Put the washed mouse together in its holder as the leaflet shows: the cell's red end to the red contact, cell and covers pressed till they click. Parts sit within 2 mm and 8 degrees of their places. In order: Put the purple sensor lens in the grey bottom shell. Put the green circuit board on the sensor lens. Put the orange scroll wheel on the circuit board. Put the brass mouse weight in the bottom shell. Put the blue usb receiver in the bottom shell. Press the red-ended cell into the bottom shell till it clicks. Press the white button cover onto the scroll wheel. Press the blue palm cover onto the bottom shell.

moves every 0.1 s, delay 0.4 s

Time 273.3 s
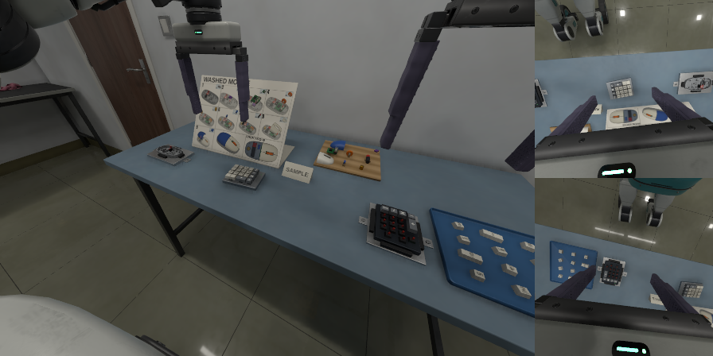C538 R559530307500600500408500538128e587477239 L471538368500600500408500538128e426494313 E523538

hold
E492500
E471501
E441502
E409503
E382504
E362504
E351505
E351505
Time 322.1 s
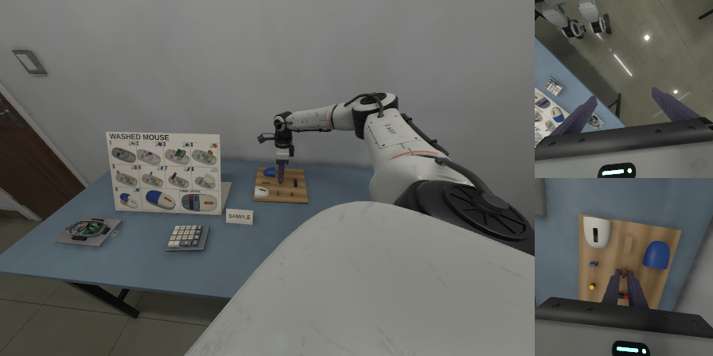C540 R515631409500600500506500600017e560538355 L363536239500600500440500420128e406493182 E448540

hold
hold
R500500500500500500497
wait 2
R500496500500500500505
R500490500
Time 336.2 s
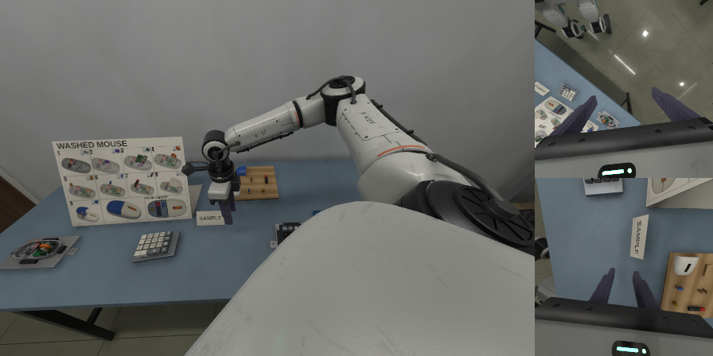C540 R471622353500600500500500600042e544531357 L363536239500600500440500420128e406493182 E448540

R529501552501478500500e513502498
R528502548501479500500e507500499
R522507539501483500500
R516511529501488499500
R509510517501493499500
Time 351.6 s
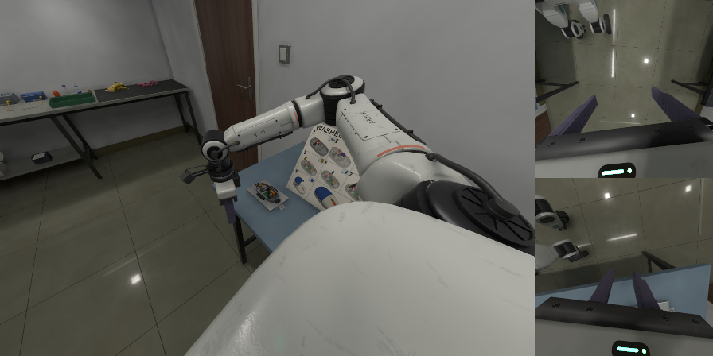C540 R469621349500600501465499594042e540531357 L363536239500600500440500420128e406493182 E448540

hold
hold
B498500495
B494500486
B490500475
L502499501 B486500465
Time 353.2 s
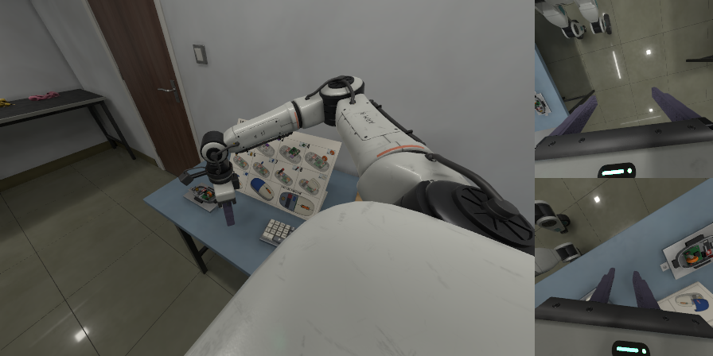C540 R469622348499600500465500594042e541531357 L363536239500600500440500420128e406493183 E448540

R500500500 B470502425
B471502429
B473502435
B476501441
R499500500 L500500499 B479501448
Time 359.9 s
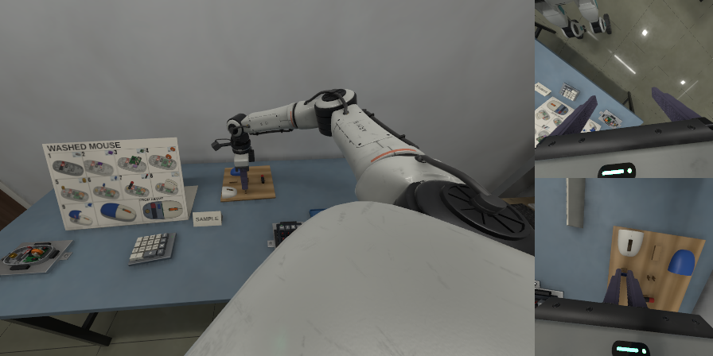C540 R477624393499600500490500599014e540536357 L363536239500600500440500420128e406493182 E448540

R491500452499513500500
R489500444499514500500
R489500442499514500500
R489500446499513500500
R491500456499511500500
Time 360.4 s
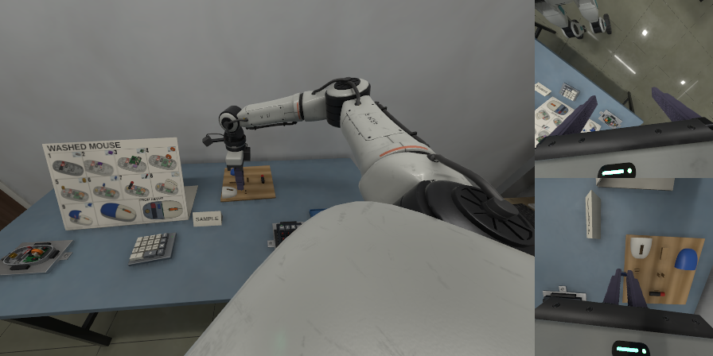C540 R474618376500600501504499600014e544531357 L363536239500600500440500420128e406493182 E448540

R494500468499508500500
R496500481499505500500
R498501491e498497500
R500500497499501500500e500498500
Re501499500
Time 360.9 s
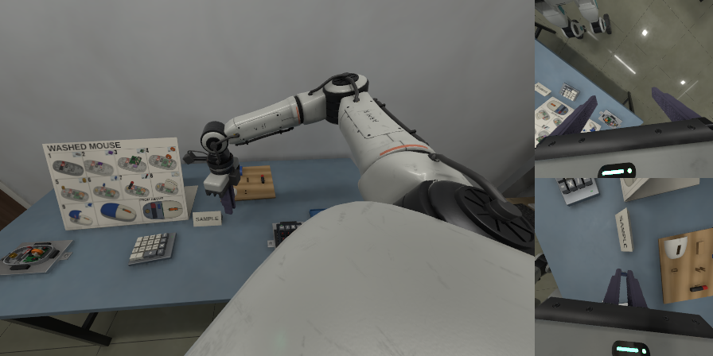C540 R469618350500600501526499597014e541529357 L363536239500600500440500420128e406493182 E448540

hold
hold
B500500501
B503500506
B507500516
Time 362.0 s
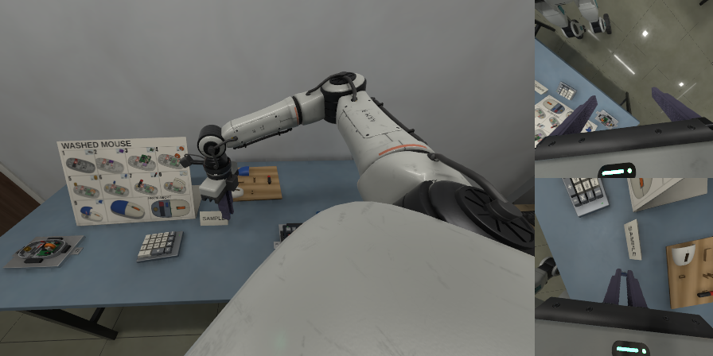C540 R468618348500600500528500596014e537529358 L363536239500600500440500420128e406493180 E448540

B531502574
B532502576
L500501499 B532503577
R500500500501500501500 B531503576
B530502573
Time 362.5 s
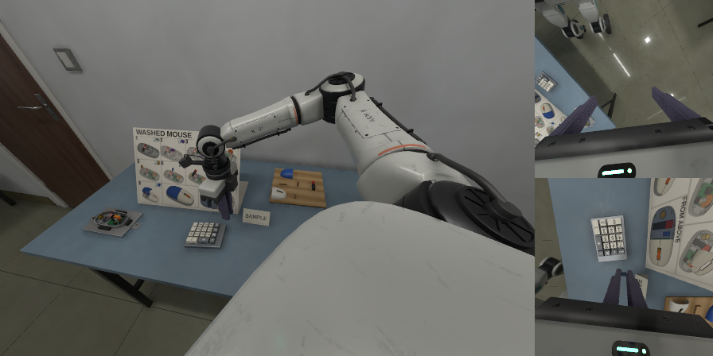C540 R468618348500600500528500596014e534529358 L363536239500600500440500420128e406493179 E448540

B528501568
L501499501 B526501561
B522501554
B519501545
L501500500 B515501535
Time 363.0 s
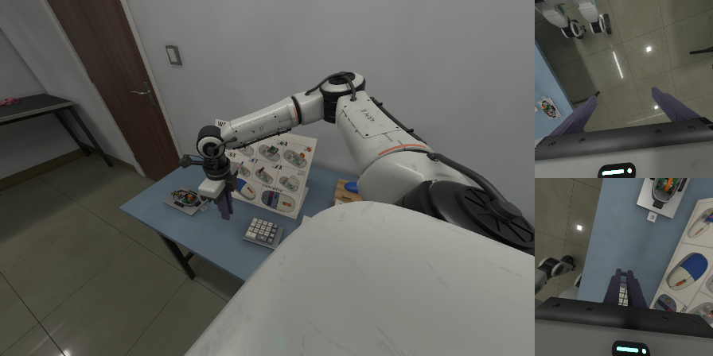C540 R468618348500600501528500596014e535529358 L363536238500600500440500420128e406494180 E448540

R501500500 B510501524
B505500513
R502499500 L501499501
hold
hold
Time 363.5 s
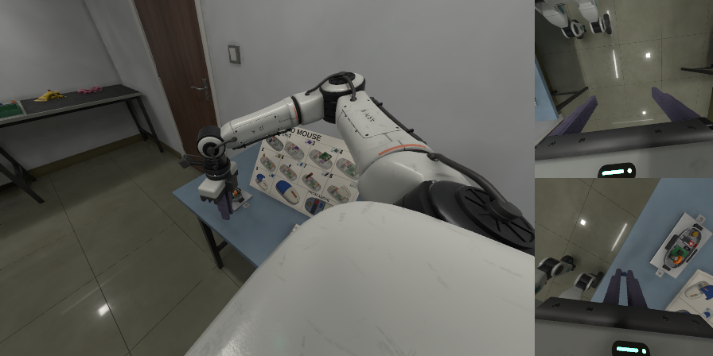C540 R468618348500600500528500596014e539529357 L363536239500600500440500420128e406494181 E448540

hold
hold
hold
hold
R500500502
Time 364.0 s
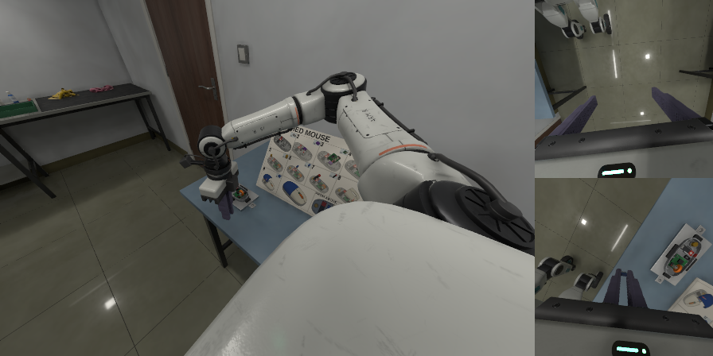C540 R468618348499600500528500596014e540529357 L363536239500600500440500420128e406494182 E448540

R500500506500501500500
R500500515500504500500
R500500526500507500500
R501500540500510500500
R501500551500513500500
R500499557501515500500
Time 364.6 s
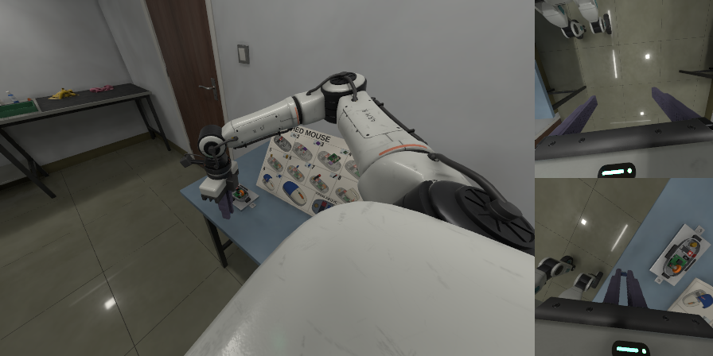C540 R468618350499600500529500596014e541529357 L363536239500600500440500420128e406493182 E448540

R500500559501515500500
R500503554501514501500
R500507546501511501500
R500513533501508500500
R500518520501505500500
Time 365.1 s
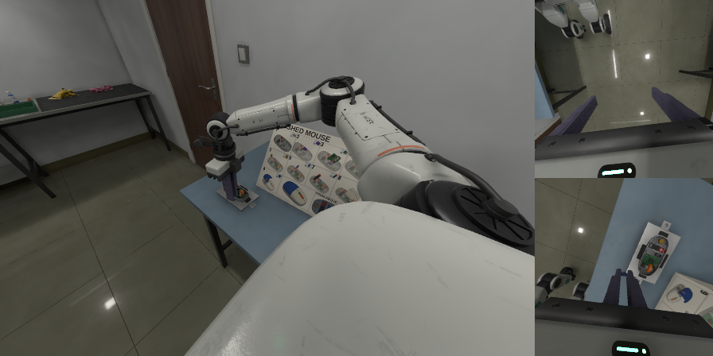C540 R468618375500600500550500586014e538532357 L363536239500600500440500420128e406493182 E448540

R499515510
R499509504501501500500
hold
hold
R500501500
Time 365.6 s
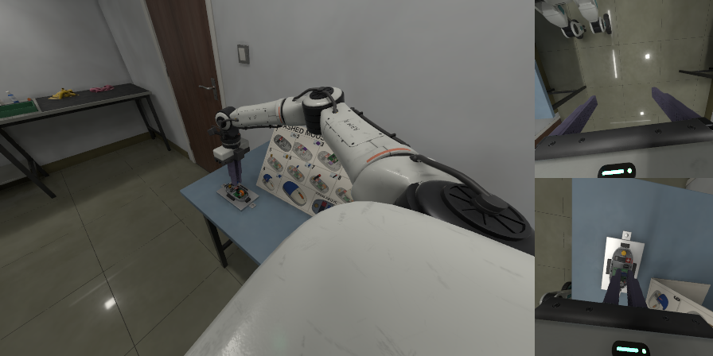C540 R469624394499600500564501577014e531537356 L363536239500600500440500420128e406493182 E448540

hold
hold
hold
hold
R499503500
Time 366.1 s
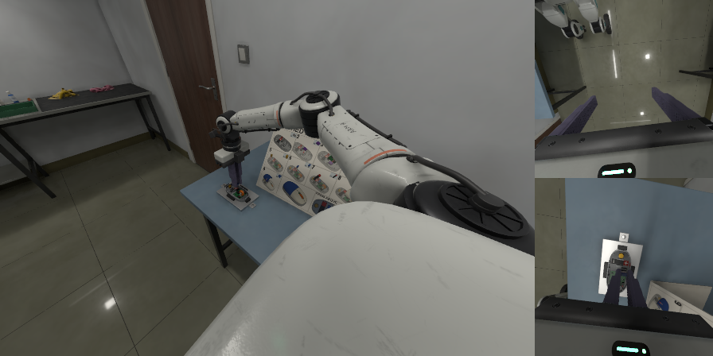C540 R468626395499600500564500576014e530538356 L363536239500600500440500420128e406494182 E448540

R499506501500501500500
R499508501
R499508500
R500508500
R500507500
R500505500
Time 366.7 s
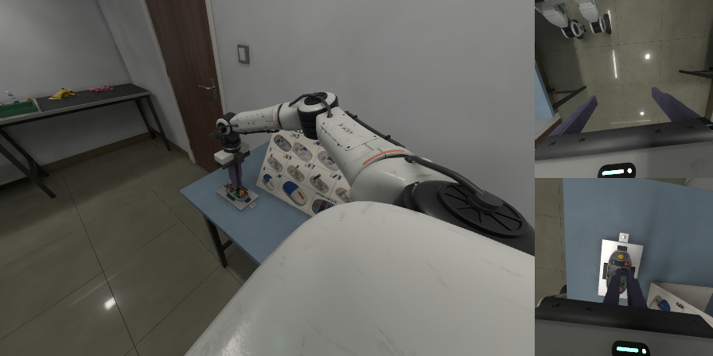C540 R468628395499600500565500576014e529539356 L363536239500600500440500420128e406493182 E448540

hold
R500500500
hold
hold
R500500500500500500510
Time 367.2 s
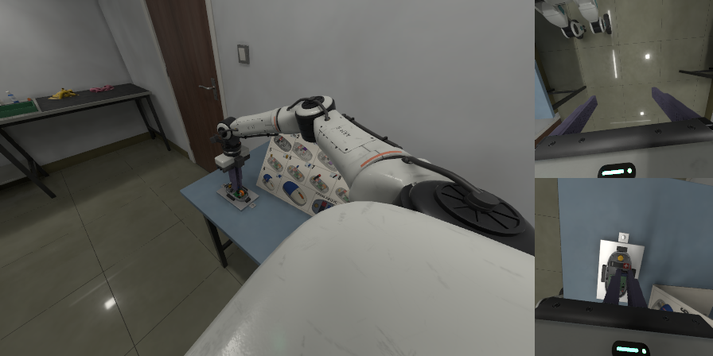C540 R468631395499600500565500576014e529540356 L363536239500600500440500420128e406493182 E448540

R500500500500500500506
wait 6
R500494500e498494500 Le500500500
R500488499
R500481496
R501478491500498499538
R500484479500496499500
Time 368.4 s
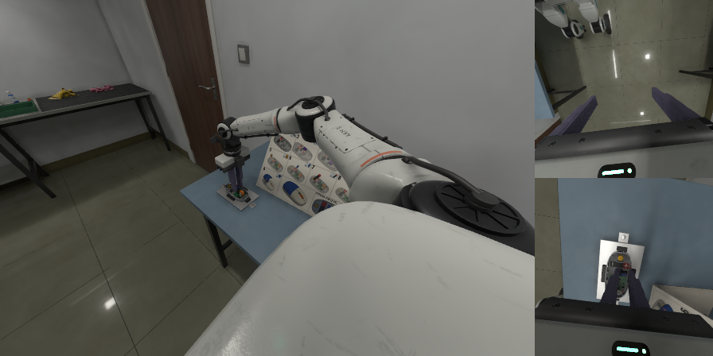C540 R468630395500600500565500576020e529539356 L363536239500600500440500420128e406494182 E448540

R500494465500494500500
R501499451499491500500
R500500441499489500500
R500500438500488500500
R500500440500489500500
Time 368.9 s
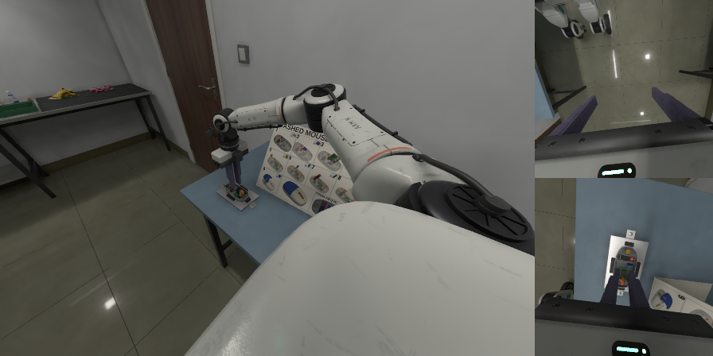C540 R468622385500600501561499579041e535534357 L363536239500600500440500420128e406494182 E448540

R500500450499491499500e498493499
R500500462498493499500
R500500477498495500500
R500500489499498500500
R500501496
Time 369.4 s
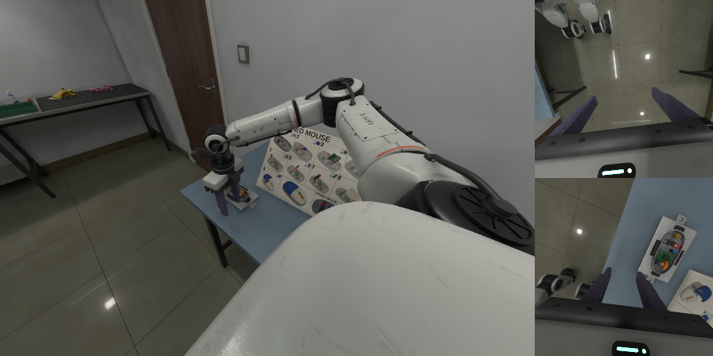C540 R468621355500600502543499590058e540530357 L363536239500600500440500420128e406493182 E448540

hold
hold
hold
B500500499
B497500494
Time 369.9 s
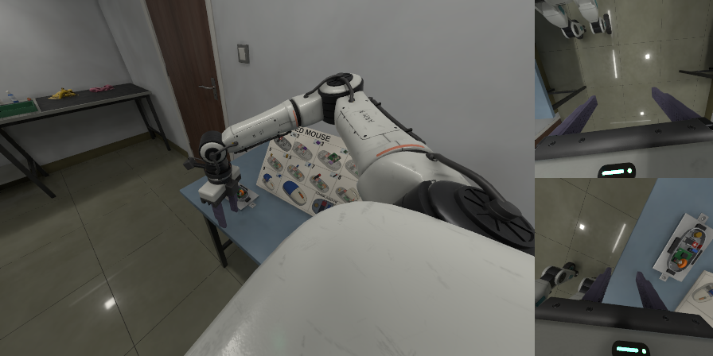C540 R469621348500600500540500592058e539530357 L363535239500600500440500420128e406493182 E448540

B493500484
B488500472
R502499500 L502499501 B483501460
B478501450
R501500500 L501500501 B475501442
R501500500 B472502435
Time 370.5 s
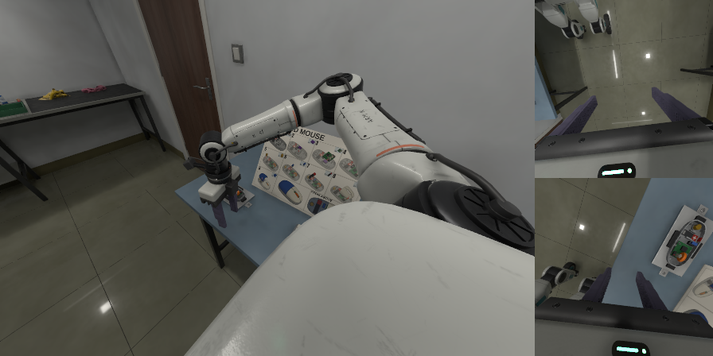C540 R469621348500600500540500592058e539530357 L363536239500600500440500420128e406493182 E448540

B470502429
L500499500 B468502426
B467502424
B467503423
B469503425
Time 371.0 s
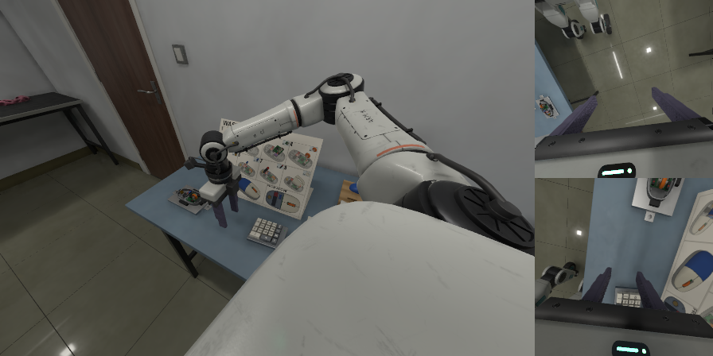C540 R469621348500600500540500592058e540530357 L364536239500600500440500420128e406493183 E448540

R500500500 B470502429
B472501435
B475501442
B479501450
L499501499 B483501460
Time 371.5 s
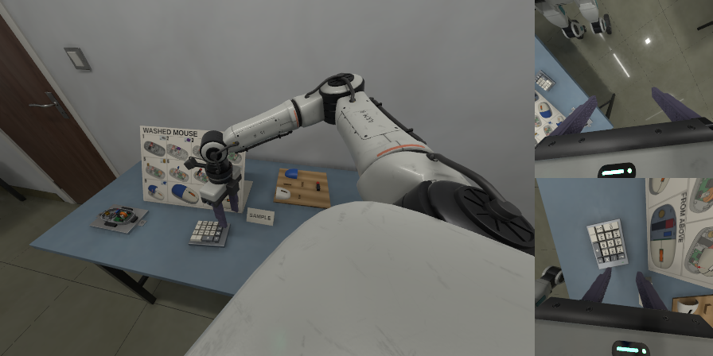C540 R469621348500600500540500592058e540530357 L364535240500600500440500420128e406493183 E448540

R499500500 L499501499 B488501471
R499500500 B493500482
R498500499 L498501498
hold
R499500500
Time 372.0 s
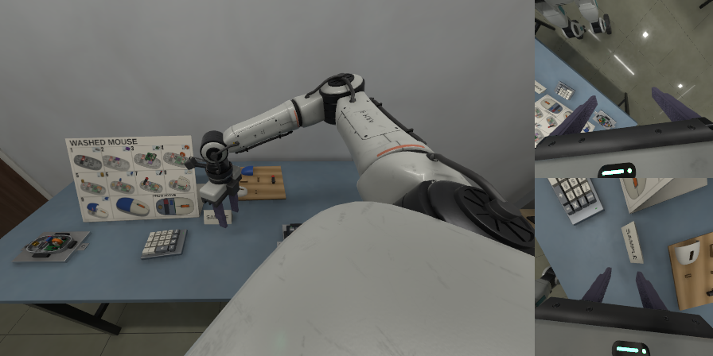C540 R469621348499600500540500592058e540530357 L364535239500600500440500420128e406493183 E448540

L500500500
hold
hold
hold
R501500502
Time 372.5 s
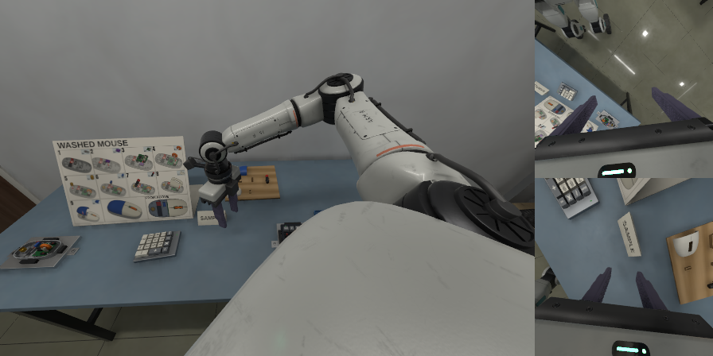C540 R469621348500600500540500592058e539530357 L363535239500600500440500420128e406493182 E448540

R503500506500499500500
R508500515500497500500
R513500526500494500500
R519500539500491500500
R524500548500489500500
R527500554500488500500
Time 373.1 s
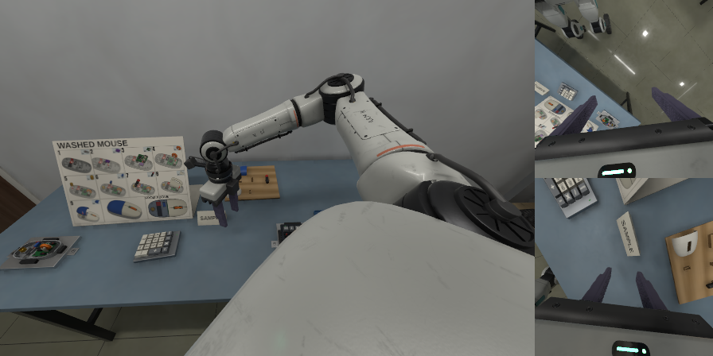C540 R470621350500600500538500592058e542530357 L363535239500600500440500420128e406493182 E448540

R528500557501488500500e513502499
R528500558501487500500
R528500558501487500500
R528501555500488499500
R525502552501488499500
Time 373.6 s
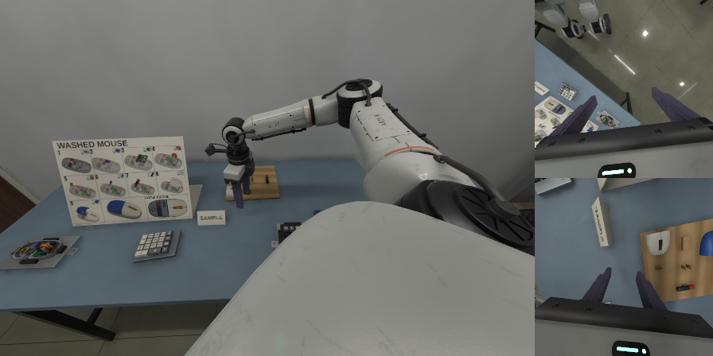C540 R481621374500600500520501598058e552533356 L363535239500600500440500420128e406493182 E448540

R520507542501490500500
R515511531501493500500
R508509519501496500500
R503506509501498500500
R500502503
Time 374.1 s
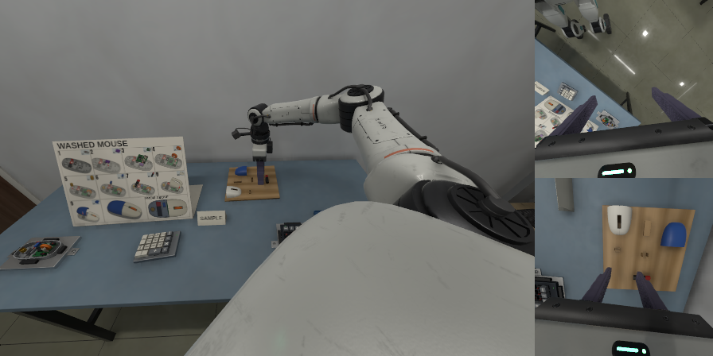C540 R496622404500600499498501600058e550536357 L363536239500600500440500420128e406493182 E448540

R500501501
hold
R500501500
hold
hold
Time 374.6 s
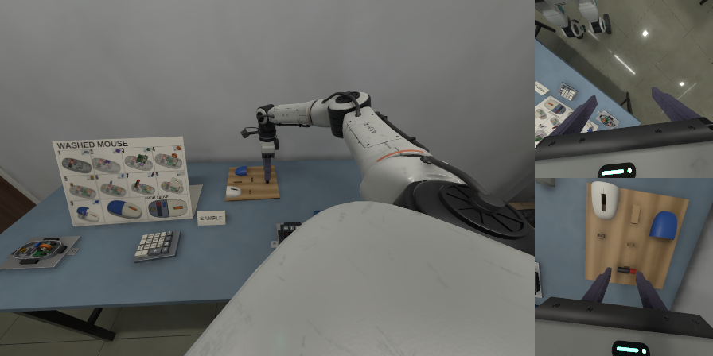C540 R499626412499600500492500600058e547538357 L363536239500600500440500420128e406493182 E448540

hold
R500503501
R500506503500499500500
R500509504
R500511504
R500510502
R500508501
R500507500
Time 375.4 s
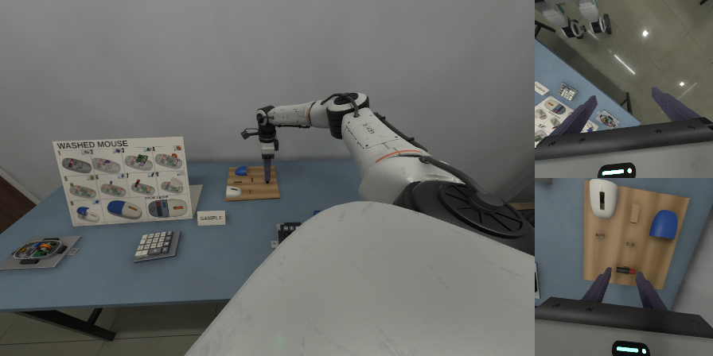C540 R499628412500600500491500600058e545540357 L363536239500600500440500420128e406493182 E448540

R500505500
R500503500
R500501500
hold
R500500500500500499485
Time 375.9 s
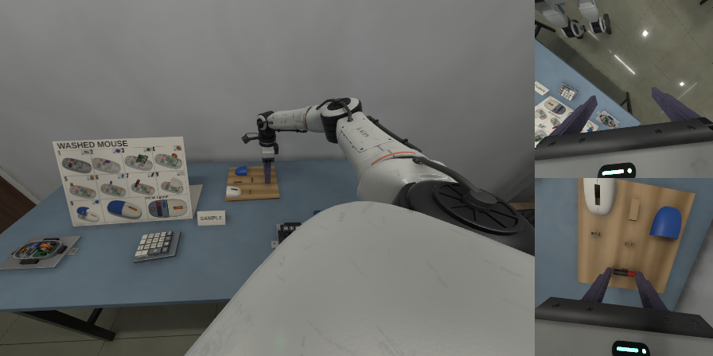C540 R499633413500600500491500600058e544542357 L363536239500600500440500420128e406493182 E448540

hold
hold
hold
hold
hold
